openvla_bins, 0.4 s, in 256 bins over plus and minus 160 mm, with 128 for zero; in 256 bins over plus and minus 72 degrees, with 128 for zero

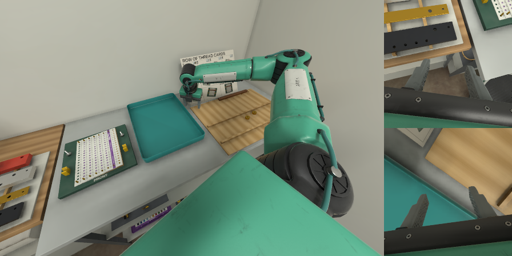R 3 -134 745, 9 48 88, 95 23 -21, 69. L -597 308 274, -5 10 99, 100 -6 6, 60. Base. Head -39 46. Camera 1345, 0 -69 -73

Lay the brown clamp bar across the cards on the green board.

201 90 163 134 145 139 141 128 128 128 128 128 128 139 128 128 128 128 128
